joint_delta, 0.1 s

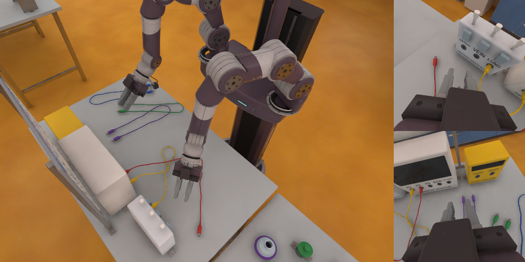R joints 23 17 43 113 -25 -42 5, 475 -292 187, 75 0 -66, -1 -100 -1, 28. L joints -20 44 31 94 58 -41 -12, 540 149 106, 64 36 -68, 49 -87 0, 28. Torso joints 775. Base. Camera 745 424 966, -42 -42 -80, -73 68 2

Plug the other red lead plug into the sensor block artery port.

R500500500500501500500500 L557510518498490484530500 B500500500
